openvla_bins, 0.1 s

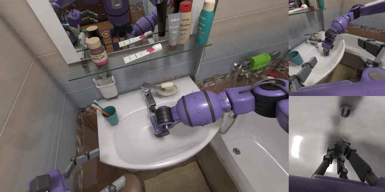R 80 181 764, 0 40 92, 94 -30 13, 15. L -92 192 366, 76 -21 62, 65 33 -68, 128. Camera 1541, -10 -64 -76

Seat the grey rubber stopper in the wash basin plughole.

128 128 128 128 128 128 68 128 128 128 128 128 128 255
